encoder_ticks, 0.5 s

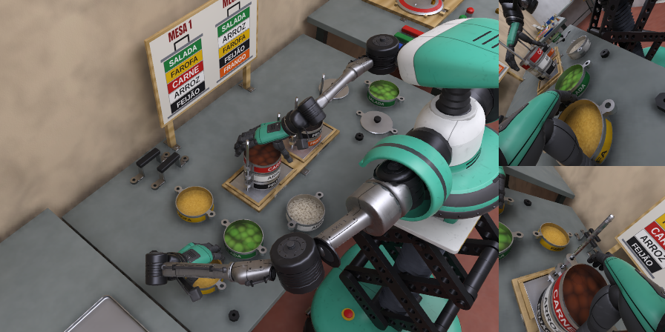R joints 89 7 -90 98 -138 68 -116, 458 186 112, 8 6 -99, 82 57 10, 96, tips 15 -31 112, 21 124 112, 4 124 113, -12 124 110, -29 120 89. L joints 74 82 -88 59 137 -91 -124, 367 541 23, 0 -10 -100, 2 100 -10, 96, tips 14 12 122, 21 -108 122, 4 -107 125, -12 -104 121, -28 -102 103. Torso joints 216. Base. Camera -116 944 1201, 41 -50 -76, -77 -64 0
3059,2127,1021,3165,482,2816,730,96,15,-31,112,21,124,112,4,124,113,-12,124,110,-29,120,89,2886,2979,1047,2714,3602,1017,642,96,14,12,122,21,-108,122,4,-107,125,-12,-104,121,-28,-102,103,216,0,0,2048

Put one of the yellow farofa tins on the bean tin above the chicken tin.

3114,2264,1094,3317,526,2855,751,96,15,-30,112,21,124,112,4,124,113,-12,125,110,-29,120,89,2886,2981,1047,2718,3602,1020,643,90,12,2,124,21,-102,124,5,-98,127,-12,-99,122,-28,-102,104,216,0,0,2048
